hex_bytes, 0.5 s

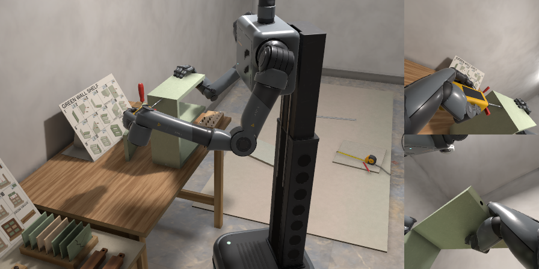R -109 759 1903, -61 2 -79, -2 -100 0, 11, tips 15 32 123, 25 59 124, 6 59 124, -14 60 120. L -242 757 1545, 39 21 89, 92 -2 -40, 35, tips 17 -21 123, 26 -72 125, 6 -72 125, -14 -67 121. Base. Camera 1092, -1 48 88, 100 1 0

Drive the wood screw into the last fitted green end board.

800800800800800800FF7800800800800800800800800800800800800801804819800800800CA8800800800800800800800800800800800800800800800
